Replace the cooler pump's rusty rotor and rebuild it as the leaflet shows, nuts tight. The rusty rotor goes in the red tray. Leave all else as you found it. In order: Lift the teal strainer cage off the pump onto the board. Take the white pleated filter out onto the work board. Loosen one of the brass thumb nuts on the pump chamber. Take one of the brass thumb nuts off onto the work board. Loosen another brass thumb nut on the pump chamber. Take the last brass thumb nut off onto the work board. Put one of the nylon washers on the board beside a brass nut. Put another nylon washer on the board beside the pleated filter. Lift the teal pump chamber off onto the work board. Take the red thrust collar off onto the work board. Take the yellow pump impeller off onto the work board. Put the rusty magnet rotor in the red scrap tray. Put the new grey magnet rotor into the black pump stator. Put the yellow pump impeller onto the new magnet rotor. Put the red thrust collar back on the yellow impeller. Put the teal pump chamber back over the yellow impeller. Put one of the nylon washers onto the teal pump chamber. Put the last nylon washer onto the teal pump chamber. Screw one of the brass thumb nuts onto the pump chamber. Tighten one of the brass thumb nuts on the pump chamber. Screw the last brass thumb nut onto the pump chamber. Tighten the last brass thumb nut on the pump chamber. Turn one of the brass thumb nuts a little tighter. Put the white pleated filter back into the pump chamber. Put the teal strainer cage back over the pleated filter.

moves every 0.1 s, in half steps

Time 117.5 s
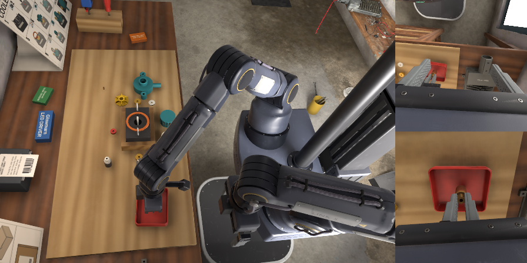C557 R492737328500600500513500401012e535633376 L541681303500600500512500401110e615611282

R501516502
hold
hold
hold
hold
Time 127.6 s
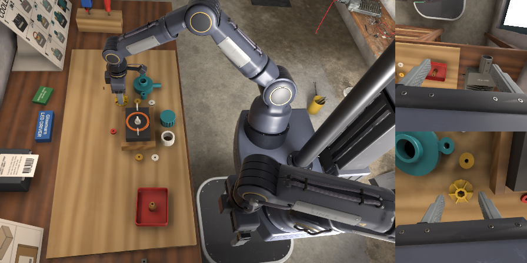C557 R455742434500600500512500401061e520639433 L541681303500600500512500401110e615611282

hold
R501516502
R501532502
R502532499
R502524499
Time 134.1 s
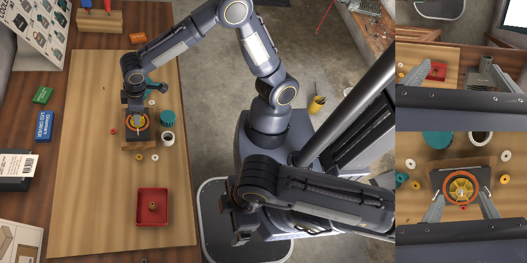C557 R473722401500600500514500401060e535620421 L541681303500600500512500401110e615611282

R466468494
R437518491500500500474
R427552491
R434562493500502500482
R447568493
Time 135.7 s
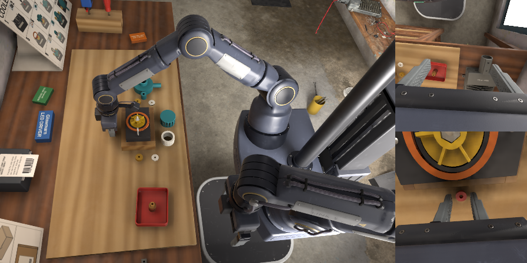C557 R452747399500600500513500401032e514644414 L541681303500600500512500401110e615611282

R503510500
hold
hold
R503498500500500500467
hold
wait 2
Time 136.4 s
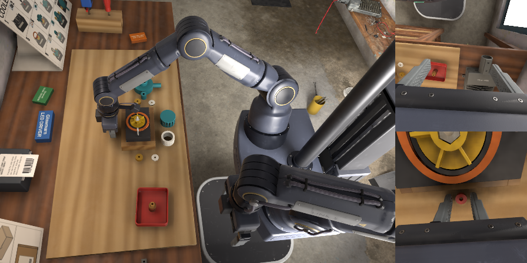C557 R452749399500600500513500401032e514644414 L541681303500600500512500401110e615611282

hold
hold
R501494502
R503474500
R508448501
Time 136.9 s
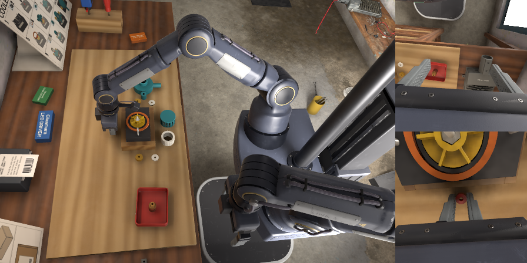C557 R452746399500600500513500401020e515643414 L540681303500600500512500401110e615611282

R524426503
R542414506
R559416508
R572424510
R574442510
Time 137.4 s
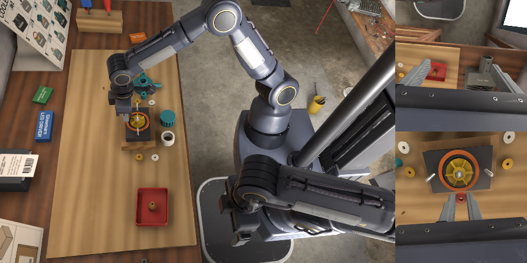C557 R466724400499600500513500401020e529625418 L541681303500600500512500401110e615611282

R569464510
R546496508
R518522503
R501522502
hold
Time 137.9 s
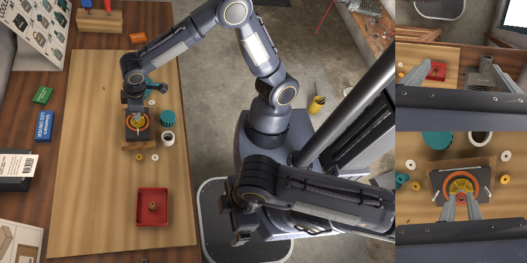C557 R474725402500600500513500401020e535620420 L540681303500600500512500401110e615610282

hold
hold
R503500500
R504502499
R504508499
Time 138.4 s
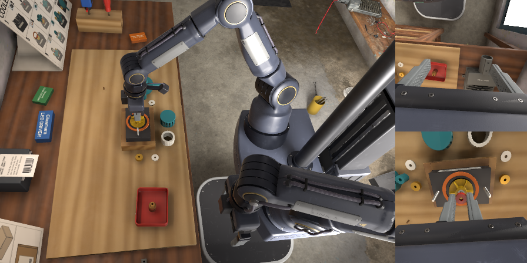C557 R474725401500600500513500401020e535620420 L541681303500600500512500401110e615611282

R503510500
R501506502
R501502502
hold
hold
R503510500
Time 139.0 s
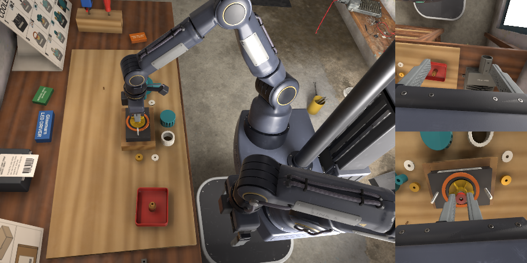C557 R474726401500600500513500401020e534621420 L541681303500600500512500401110e615611282

R503520500500500500513
R501516502
hold
hold
hold
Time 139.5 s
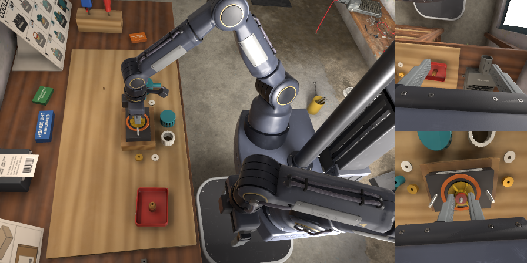C557 R474729401500600500513500401031e533622420 L541681303500600500512500401110e615611282

hold
R503498500
hold
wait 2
R500474500
R501450504500500500503
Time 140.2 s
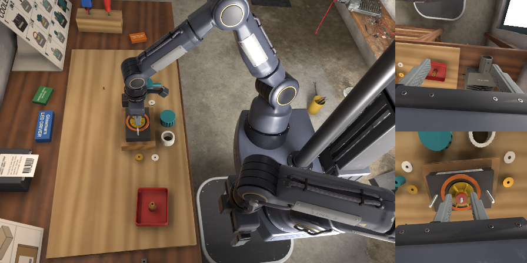C557 R474729402500600500513500401033e534621420 L541681303500600500512500401110e615611282

R502442524
R502454548500500500507
R501478575
R501502594500500500512
R500514602
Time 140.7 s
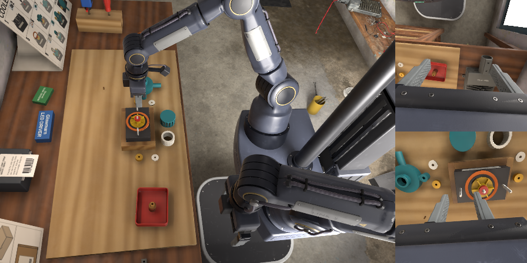C557 R474719417500600500513500401045e539618428 L541681303500600500512500401110e615611282

R502518604
R501520599
R501526599
R501534594
R500538587500500500503
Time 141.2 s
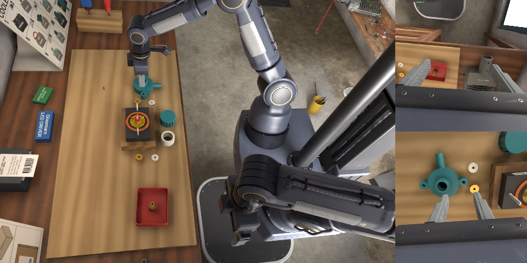C557 R474726444500600500513500401045e538622438 L541681303500600500512500401110e615611282

R502542561
R503542531
R502528512
hold
hold
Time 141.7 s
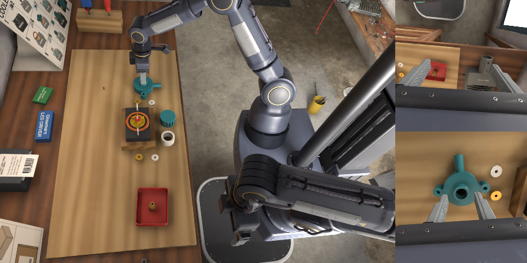C557 R474735454500600500513500401048e534627442 L541681303500600500512500401110e615611282

hold
hold
hold
R502514499
R502530499
R502534499
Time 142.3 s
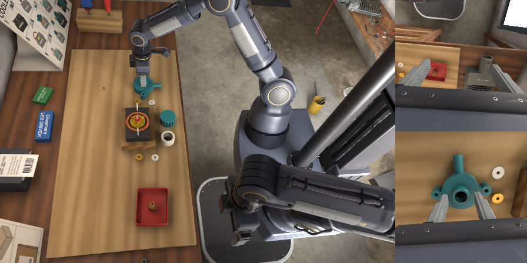C557 R474739453500600500513500401048e532629442 L541681303500600500512500401110e615611282

R503526500
R503514500
hold
hold
R500498500500500500460
R502498499500500500460
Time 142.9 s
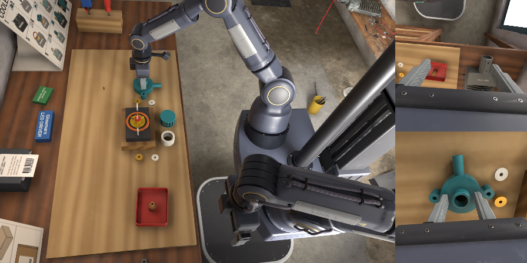C557 R474742453500600500513500401048e531630443 L541681303500600500512500401110e615611282

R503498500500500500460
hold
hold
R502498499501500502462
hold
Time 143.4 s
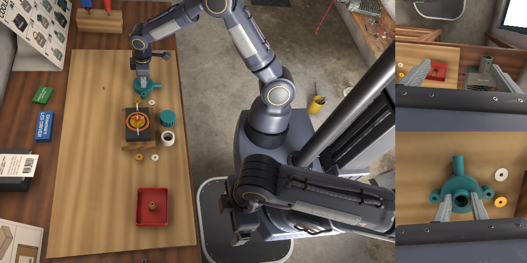C557 R474742453500600500513500401033e531630443 L541681303500600500512500401110e615611282

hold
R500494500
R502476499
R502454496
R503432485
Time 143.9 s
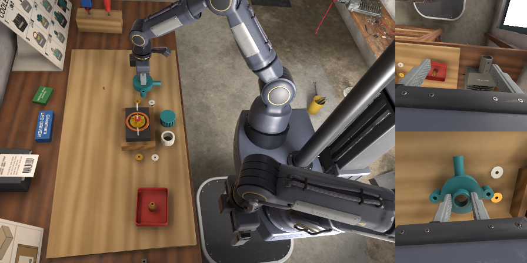C557 R474735453500600501513501401034e533628442 L541681303500600500512500401110e615611282

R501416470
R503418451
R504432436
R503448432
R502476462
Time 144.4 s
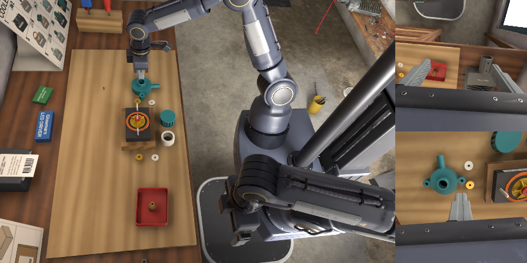C557 R474717438499600501513501401000e542619436 L541681303500600500512500401110e615611282

R502494490
hold
R501500504500500500520
R499512517
R497530537500500500540
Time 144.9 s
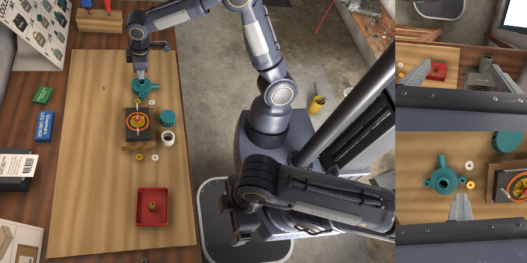C557 R474718440500600501513501401000e541619436 L541681303500600500512500401110e615611282

R497550552500500500540
R495564559500498500534
R496562545
R499550527
R501528510
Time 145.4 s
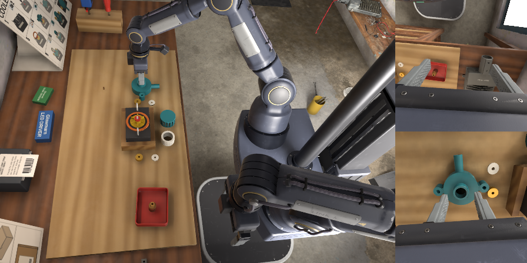C557 R472734452500600500514500401047e534627441 L541681303500600500512500401110e615611282

hold
hold
hold
hold
R501516502
R501530502
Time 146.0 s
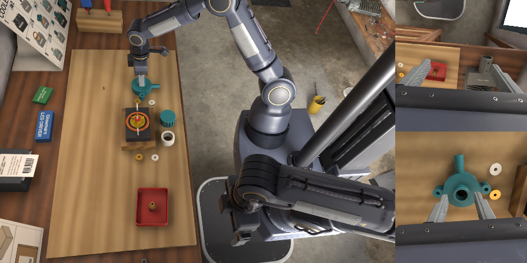C557 R472737452500600501513501401047e532628441 L541681303500600500512500401110e615611282

R502532499
R503526497
R502514499
hold
hold
R503498500501500502460
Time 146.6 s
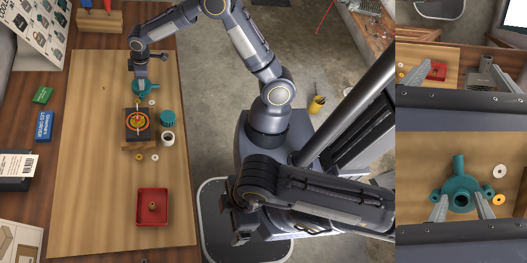C557 R472742452500600501514501401047e530631442 L541681303500600500512500401110e615611282

R503498500501500502460
R503498500500500500460
R500498500500500500460
hold
R502498499
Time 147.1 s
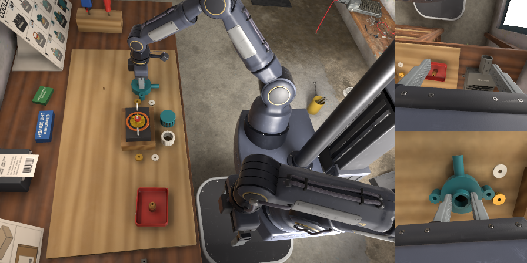C557 R472742452500600501514501401033e530631442 L541681303500600500512500401110e615611282

R503494500
R503472497
R502444493
R502420477
R503410461
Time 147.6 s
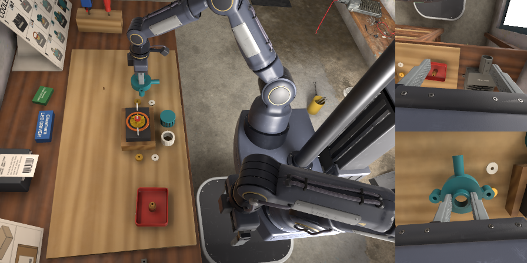C557 R472731450499600501513501401033e535625440 L541681304500600500512500401110e615611282

R505414438
R505428420
R505444407
R505458401499502498500
R505470395
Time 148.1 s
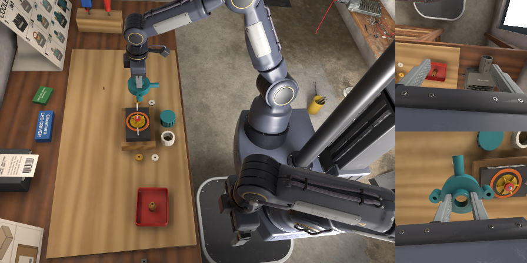C557 R473714430500600501513501401033e542617432 L541681303500600500512500401110e615611282

R505484395
R505496398
R505506414
R503516442498500501500
R503520466
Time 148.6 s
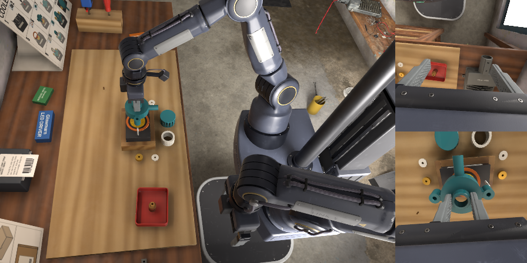C557 R474713403500600501513501401033e540617423 L541681303500600500512500401110e615611282

R502514487
hold
hold
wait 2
R503500500
R503502500
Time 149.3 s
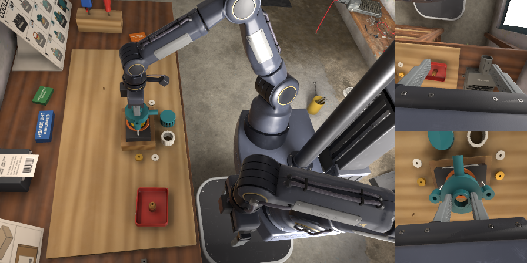C557 R474715402500600500513500401033e539618422 L541681303500600500512500401110e615611282

R503508500
R503510500
R503506500
hold
hold
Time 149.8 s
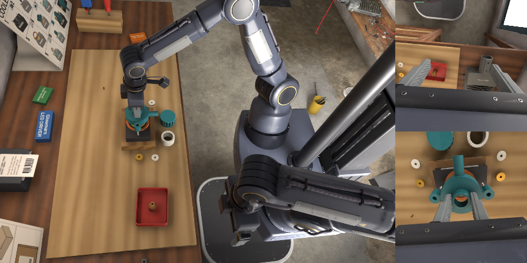C557 R474718401500600500513501401033e538618422 L541681303500600500512500401110e615611282

R501518502
R501538502
R501540502
R501530502500498500514
R503516500
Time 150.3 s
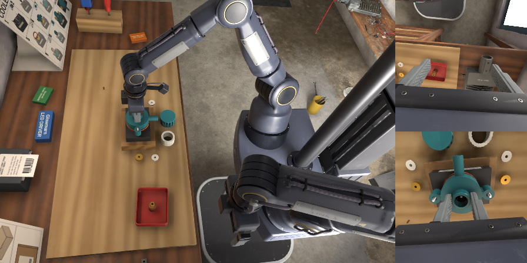C557 R474726402500600501513501401033e535621421 L541681303500600500512500401110e615611282

hold
hold
hold
hold
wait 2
R503476500501498502500
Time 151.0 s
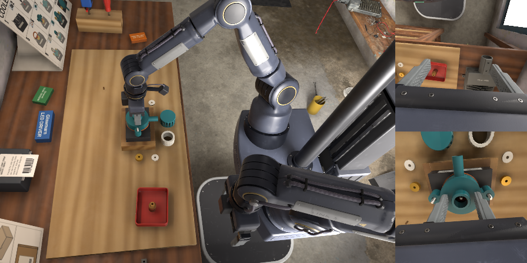C557 R474726401500600501513501401047e534621421 L541681303500600500512500401110e615611282

R506456495501490502496
R523458465500462500500
R541472437499434498491
R550498426500422500500
R553520421500418500500
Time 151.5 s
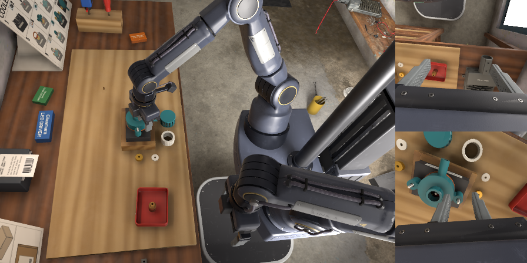C557 R483720388499600501560501420038e540617421 L541681303500600500512500401110e615611282

R547542429500420500500
R542560438500420500500
R529574457500422500500
R521582472499426498497
R511570488497452500497
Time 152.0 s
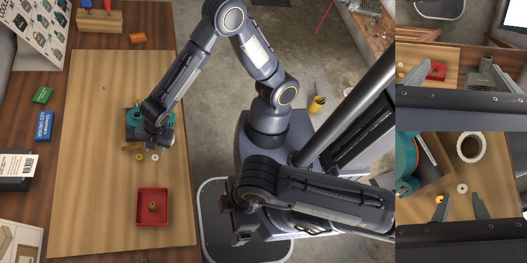C557 R491739375500600500598500480038e531624415 L541681303500600500512500401110e615611282

R506554498498476501497
R503528500498490501500
R501508502500498500500
hold
hold
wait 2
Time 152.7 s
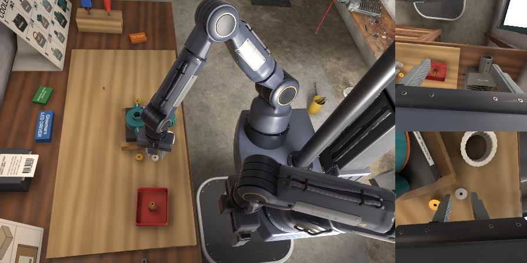C557 R491744375499600500599501487035e527627414 L541681303500600500512500401110e615611282

hold
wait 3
R501510502
R501522502
R501524502
R501518502
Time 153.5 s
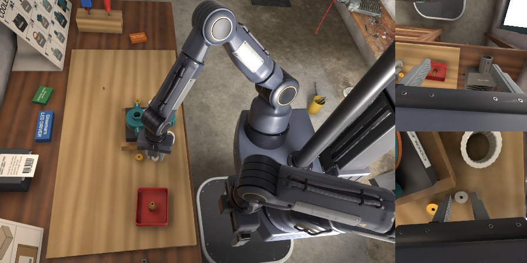C557 R491748375499600500599500487035e525629413 L541681303500600500512500401110e615611282

R501510502
hold
hold
R501500502500500500465
hold
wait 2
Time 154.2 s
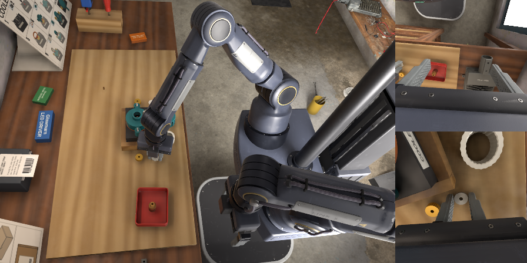C557 R491749375500600500599500487023e524630412 L541681303500600500512500401110e615611282

hold
hold
R501496502
R501474502
R501448502500498500500
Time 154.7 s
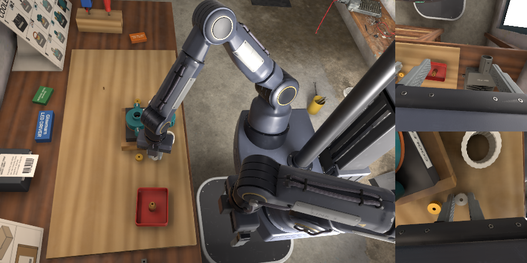C557 R491745375499600500599501487023e525629413 L540681303500600500512500401110e615611282

R497422505498490501500
R489406512500482500500
R472406526500478500500
R457420539500478500500
R448444550500480500500
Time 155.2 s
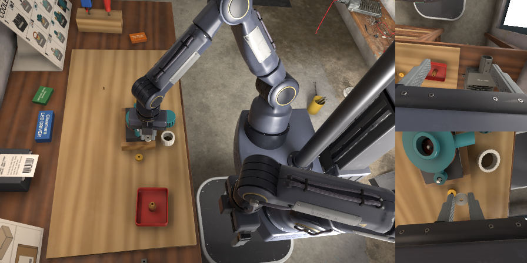C557 R484723381499600499600501504023e534621423 L541681303500600500512500401110e615611282

R448472550500484500500
R457496539500488500500
R477512522500492500500
R491512511
hold
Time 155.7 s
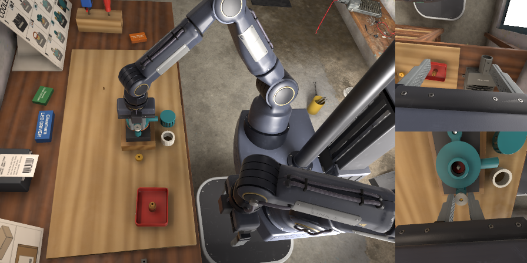C557 R476723389500600499599501513023e532624428 L541681303500600500512500401110e615611282

hold
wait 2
R501500502
R503502503
R503506503
R501510502
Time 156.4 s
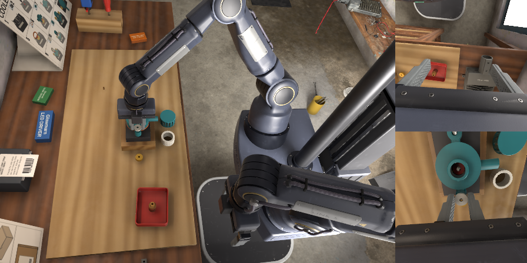C557 R476724389499600499599501513023e531624428 L541681303500600500512500401110e615611282

R501508502
hold
hold
hold
R503508500
R502516499500500500512
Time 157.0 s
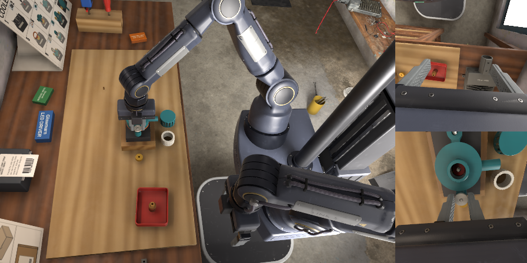C557 R476726389499600499599501513023e531625427 L541681303500600500512500401110e615611282

R503514500
R503504500
hold
hold
hold
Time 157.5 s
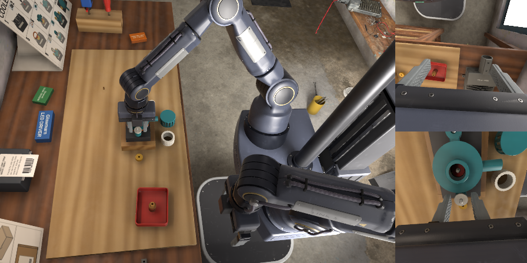C557 R476727389499600499599501513035e530626427 L541681303500600500512500401110e615611282

hold
hold
R501474502
R502450506
R507444533
R512454563
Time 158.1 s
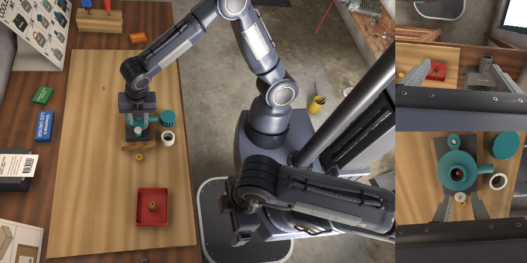C557 R476718394499600499599501512035e534622430 L541681303500600500512500401110e615611282

R517476588
R521500598
R520518601
R518530598
R517546594
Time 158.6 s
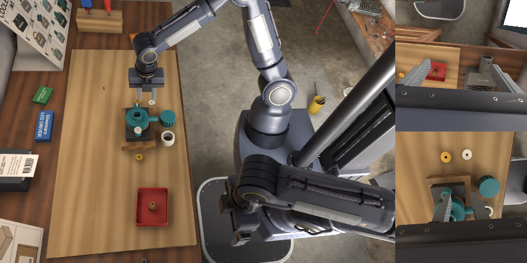C557 R481721420499600499599501513035e543620441 L541681303500600500512500401110e615611282

R516558584
R515572566
R510580549
R508576530
R505558512
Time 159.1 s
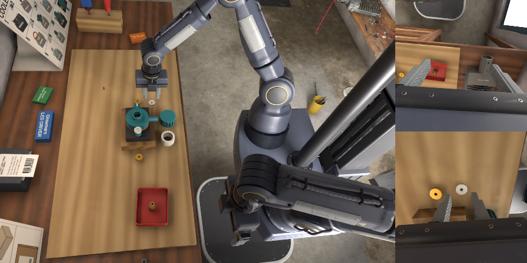C557 R484741434500600499599500513035e538626447 L540681303500600500512500401110e615611282

R503532503
R501508502
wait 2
R502498499
hold
R502498499
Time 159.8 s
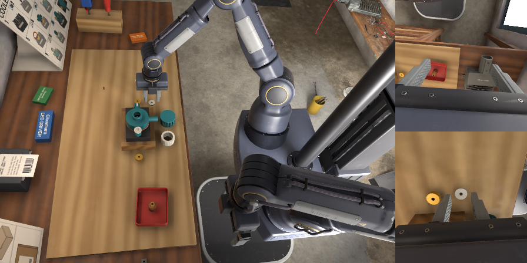C557 R484744435499600499599501513035e536628448 L541681303500600500512500401110e615611282

R500498497
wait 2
R503498500
hold
R503506500
R503516500
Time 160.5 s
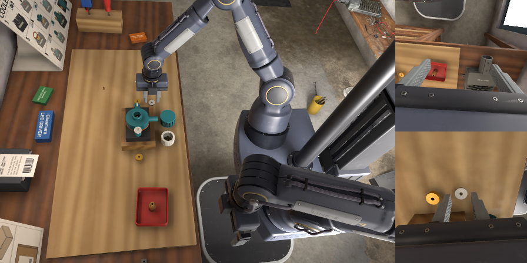C557 R484745434499600499599501513035e536628448 L541681303500600500512500401110e615611282

R503522500
R501522502
R503514500
R500504500
R502500499
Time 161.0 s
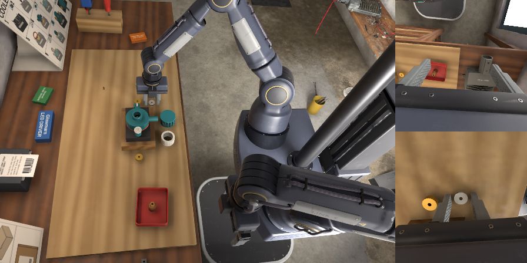C557 R484749434499600499599501512035e533631448 L541681303500600500512500401110e615611282

hold
hold
R502498499500500500464
hold
hold
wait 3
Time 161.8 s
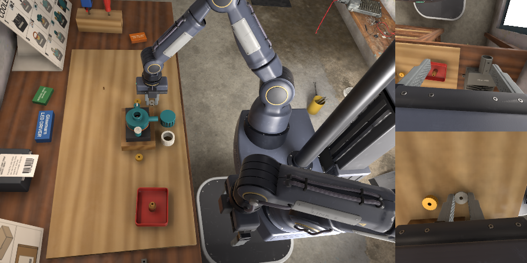C557 R484749434500600499599501512023e533631448 L541681303500600500512500401110e615611282

R502486499
R500462497
R495436488
R486416475
R476410457
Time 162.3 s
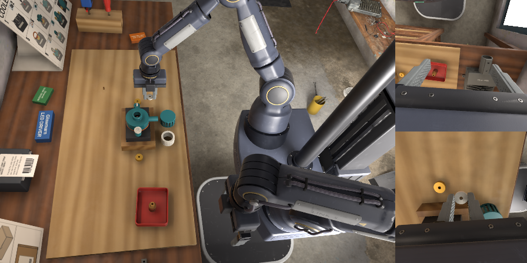C557 R481734430499600499599501512023e539625446 L541681303500600500512500401110e615611282

R469414442
R465428435
R465446435
R474474448
R487504472
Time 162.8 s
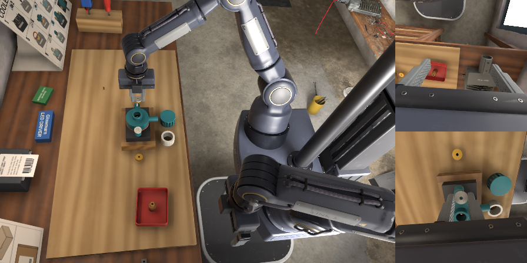C557 R473720415500600499599500512023e538623439 L541681303500600500512500401110e615611282

R495518488
hold
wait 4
R501500502
hold
hold
